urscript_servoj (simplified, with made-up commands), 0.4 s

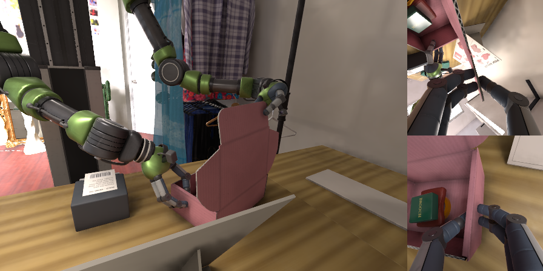R joints -29 18 57 65 -47 56, 589 153 856, 50 35 -79, 31 -93 -21, 6, tips 0 -12 145, 12 11 146, -12 11 146. L joints 39 23 66 94 -73 136, 633 371 1067, 38 -85 -37, 82 13 55, 0, tips 0 12 145, 12 -7 146, -12 -1 145. Torso joints 742. Base. Camera 950 -77 1174, -74 59 -32, 61 79 4
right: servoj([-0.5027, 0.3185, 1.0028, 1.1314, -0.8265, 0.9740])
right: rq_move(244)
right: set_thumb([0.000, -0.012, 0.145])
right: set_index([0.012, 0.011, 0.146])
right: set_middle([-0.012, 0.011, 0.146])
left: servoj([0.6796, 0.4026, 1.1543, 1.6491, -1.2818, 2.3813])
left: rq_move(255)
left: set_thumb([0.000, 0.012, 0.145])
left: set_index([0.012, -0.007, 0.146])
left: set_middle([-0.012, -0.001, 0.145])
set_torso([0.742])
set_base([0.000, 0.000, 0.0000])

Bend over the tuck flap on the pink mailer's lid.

right: servoj([-0.5015, 0.3226, 0.9919, 1.1362, -0.8271, 0.9678])
right: rq_move(255)
right: set_thumb([0.000, 0.000, 0.140])
right: set_index([0.012, 0.003, 0.143])
right: set_middle([-0.012, 0.002, 0.143])
left: servoj([0.6797, 0.4833, 0.9331, 1.8268, -1.4705, 1.9251])
left: set_thumb([0.000, 0.002, 0.140])
left: set_index([0.012, 0.001, 0.142])
left: set_middle([-0.012, 0.003, 0.143])
